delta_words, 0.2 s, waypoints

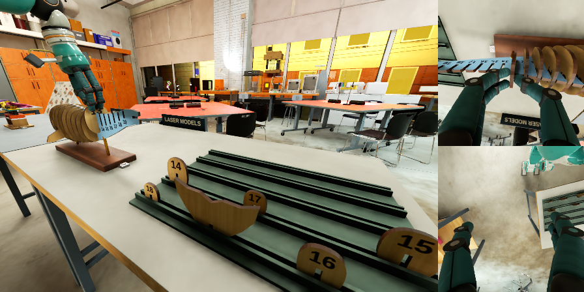R 368 -268 -172, 0 100 0, -75 0 66, 126, tips 0 -75 146, 12 74 147, -12 74 147. L -360 49 478, 18 98 8, -85 11 51, 5, tips 0 13 145, 12 -9 147, -12 -9 147. Base. Head 41 20. Camera 1065, 0 34 94, 100 0 0

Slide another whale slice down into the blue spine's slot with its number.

L right 3 up 17 near 2 cw 1 open 15t500511500i500488500m500488500 B500500500 E500500
